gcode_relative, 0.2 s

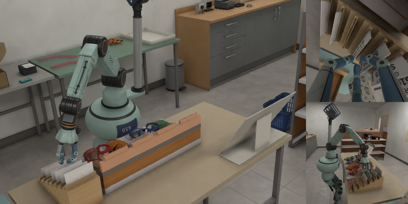R 339 -523 169, 0 -31 -95, 100 1 0, 19, tips 0 -17 147, 15 9 147, -15 9 146. Base. Camera 1659 -1024 1049, -72 55 -42, 63 77 -6

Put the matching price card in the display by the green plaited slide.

G91 G1 X0.7 Y-0.5 Z-14.6 A0.0 B0.0 C0.0 S16.7
M100 (thumb) 0.0 2.5 0.0
M100 (index) -2.4 -1.0 0.0
M100 (middle) 2.1 -1.0 0.0
